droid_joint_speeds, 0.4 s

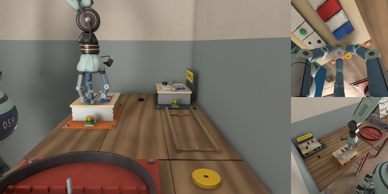R joints -5 18 131 -2 24 76, 343 30 85, 0 0 -100, 35 -94 0, 31, tips 0 -24 146, 20 12 146, -20 12 147. Torso joints 288. Base. Camera 464 -718 271, 8 97 -24, 100 -8 0

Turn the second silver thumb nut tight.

[0.01, 0.00, 0.00, 0.03, -0.01, -2.11, 0.78, 0.000, 0.000, 0.000, 0.000, 0.000, 0.000, 0.000, 0.000, 0.000, 0.000, 0.000, 0.000, 0.000]
